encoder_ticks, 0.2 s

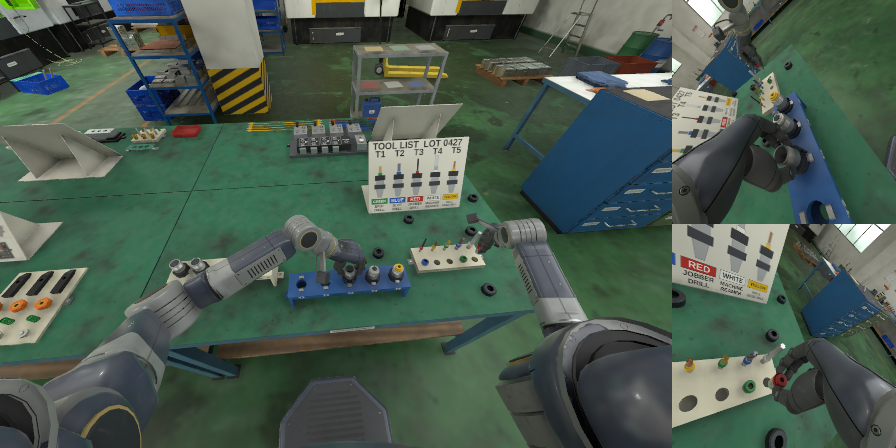R joints 82 46 -73 79 24 -62 33, 485 -531 121, 0 0 -100, 76 -65 0, 16, tips 16 32 124, 24 64 125, 6 62 125, -10 40 59, -21 40 54. L joints 20 49 -79 84 64 -59 -28, 431 -78 133, 1 -1 -100, -13 99 -1, 23, tips 15 -28 124, 24 -66 125, 6 -66 125, -10 -43 56, -22 -42 51. Torso joints 734. Base. Camera 110 -9 741, 64 -6 -77, -9 -100 0
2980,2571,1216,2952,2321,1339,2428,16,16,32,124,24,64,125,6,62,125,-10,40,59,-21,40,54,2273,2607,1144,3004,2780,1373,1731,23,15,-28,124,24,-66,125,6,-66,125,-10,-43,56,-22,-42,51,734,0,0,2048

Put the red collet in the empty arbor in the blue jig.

3028,2576,1192,3066,2365,1283,2380,1,16,49,119,23,54,122,6,53,122,-10,41,57,-21,41,52,2279,2594,1135,3018,2738,1376,1789,8,19,-55,114,21,-50,120,6,-55,121,-10,-43,56,-21,-41,51,733,0,0,2048
